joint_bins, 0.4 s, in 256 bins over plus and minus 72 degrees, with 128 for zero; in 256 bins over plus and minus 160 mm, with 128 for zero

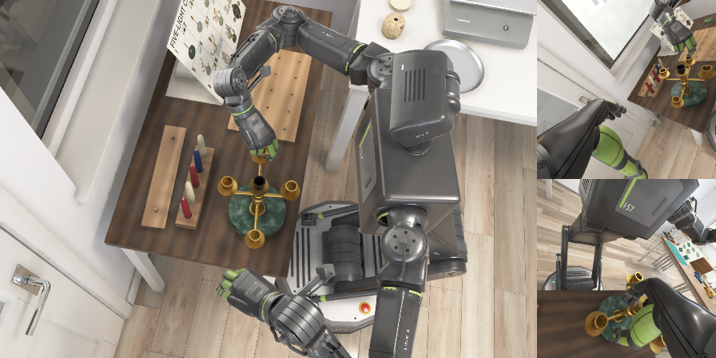R joints 76 41 -67 108 118 -92 -65, 349 -106 233, 1 0 -100, -69 72 -1, 48, tips 15 15 124, 24 79 125, 6 79 125, -10 41 65, -22 39 59. L joints 71 79 -27 115 108 -94 0, 361 324 399, 0 0 -100, -76 64 0, 96, tips 15 12 123, 21 -106 124, 4 -106 125, -13 -107 122, -28 -104 102. Torso joints 405. Base. Camera 382 533 1448, -4 -41 -91, -100 -1 5

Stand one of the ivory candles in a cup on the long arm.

133 131 128 135 124 143 157 128 128 128 128 128 128 128 128 128 128 128 128 128 128 128 128 128 128 128 128 128 128 128 255 128 128 128 128 128 128 128 128 128 128 128 128 128 128 128 129 128 128 128
